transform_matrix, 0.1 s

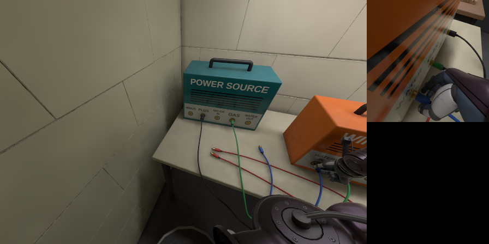R 113 -658 867, 53 -4 -85, -65 -66 -37, 18, tips 11 25 104, 21 56 106, 5 56 106, -8 36 47, -18 35 43. Base. Head -24 43. Camera 124 -37 1362, 67 -30 -68, -41 -91 0
matrix: 0.545 -0.647 0.533 0.113 -0.746 -0.665 -0.045 -0.658 0.383 -0.373 -0.845 0.867; gripper: 0.018; thumb: 0.011 0.025 0.104; index: 0.021 0.056 0.106; middle: 0.005 0.056 0.106; ring: -0.008 0.036 0.047; little: -0.018 0.035 0.043
base: 0.000 0.000 0.000
head: -0.420 0.750

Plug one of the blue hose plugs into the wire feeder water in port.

gripper: 0.024; thumb: 0.012 0.022 0.104; index: 0.020 0.058 0.105; middle: 0.005 0.057 0.105; ring: -0.008 0.035 0.051; little: -0.018 0.033 0.047
base: 0.000 0.000 0.001
head: -0.420 0.753
